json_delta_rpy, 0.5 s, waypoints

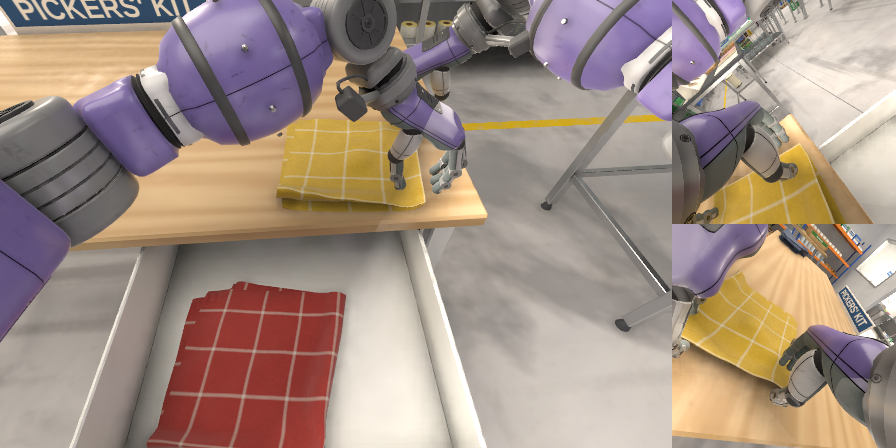R 667 -175 835, 5 -1 -100, 24 97 0, 40, tips 15 19 124, 21 74 125, 4 74 126, -12 75 122. L 510 -151 834, 0 0 -100, 12 99 0, 36, tips 15 -22 124, 21 -72 125, 4 -72 125, -13 -73 122. Base. Head -5 52. Camera 199 -7 1151, 61 -5 -79, -9 -100 0

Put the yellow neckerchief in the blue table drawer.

{"right": {"position": {"x": 1.0, "y": 0.1, "z": -17.2}, "rotation": {"roll": 0.0, "pitch": -0.1, "yaw": 0.0}, "grip": 0.41, "thumb": {"thumb_x": 0.1, "thumb_y": -0.1, "thumb_z": 0.0}, "index": {"index_x": 0.0, "index_y": 0.1, "index_z": 0.0}, "middle": {"middle_x": 0.0, "middle_y": 0.1, "middle_z": 0.0}, "ring": {"ring_x": 0.0, "ring_y": 0.1, "ring_z": 0.0}}, "left": {"position": {"x": 0.2, "y": -0.1, "z": -16.1}, "rotation": {"roll": 0.0, "pitch": -0.1, "yaw": 0.0}, "thumb": {"thumb_x": 0.1, "thumb_y": 0.2, "thumb_z": 0.0}, "index": {"index_x": 0.0, "index_y": -0.1, "index_z": 0.0}, "middle": {"middle_x": 0.0, "middle_y": -0.1, "middle_z": 0.0}, "ring": {"ring_x": 0.0, "ring_y": 0.3, "ring_z": -0.1}}, "base": {"forward": -0.2, "left": 0.2, "turn_left": 0.0}, "head": {"pan": -0.2, "tilt": -0.1}}
